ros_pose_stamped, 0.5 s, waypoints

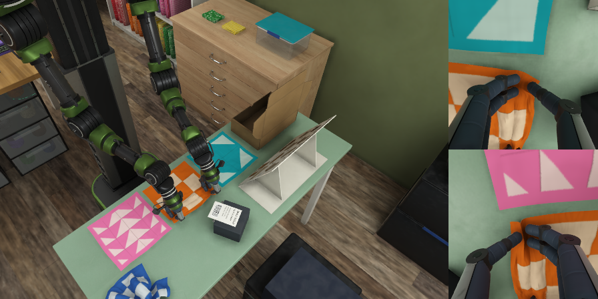R 613 -108 14, 0 0 -100, -100 0 0, 5, tips 0 -10 143, 12 12 144, -12 12 144. L 620 79 17, 0 0 -100, 100 0 0, 11, tips 0 15 146, 12 -14 146, -12 -14 147. Base. Camera 1191 -434 1204, -45 46 -77, 70 71 2
right_pose: {position: {x: 0.6134, y: -0.1081, z: 0.0144}, orientation: {x: -0.705, y: 0.709, z: 0.001, w: 0.001}}
right_gripper: {position: 0.0051}
right_thumb: {thumb_x: 0.0000, thumb_y: -0.0102, thumb_z: 0.1426}
right_index: {index_x: 0.0115, index_y: 0.0117, index_z: 0.1440}
right_middle: {middle_x: -0.0115, middle_y: 0.0124, middle_z: 0.1440}
left_pose: {position: {x: 0.6202, y: 0.0789, z: 0.0170}, orientation: {x: 0.708, y: 0.706, z: -0.001, w: 0.001}}
left_gripper: {position: 0.0114}
left_thumb: {thumb_x: 0.0000, thumb_y: 0.0149, thumb_z: 0.1455}
left_index: {index_x: 0.0115, index_y: -0.0135, index_z: 0.1465}
left_middle: {middle_x: -0.0115, middle_y: -0.0137, middle_z: 0.1465}
base: {forward: 0.0000, left: 0.0000, turn_left: 0.000}

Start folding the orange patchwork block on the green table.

right_pose: {position: {x: 0.6133, y: -0.1080, z: 0.0111}, orientation: {x: -0.705, y: 0.709, z: 0.001, w: 0.002}}
right_gripper: {position: 0.0207}
right_thumb: {thumb_x: 0.0000, thumb_y: -0.0198, thumb_z: 0.1458}
right_index: {index_x: 0.0115, index_y: 0.0180, index_z: 0.1468}
right_middle: {middle_x: -0.0115, middle_y: 0.0189, middle_z: 0.1470}
left_pose: {position: {x: 0.6195, y: 0.0788, z: 0.0143}, orientation: {x: 0.708, y: 0.707, z: -0.002, w: 0.000}}
left_gripper: {position: 0.0164}
left_thumb: {thumb_x: 0.0000, thumb_y: 0.0179, thumb_z: 0.1467}
left_index: {index_x: 0.0115, index_y: -0.0166, index_z: 0.1476}
left_middle: {middle_x: -0.0115, middle_y: -0.0167, middle_z: 0.1475}
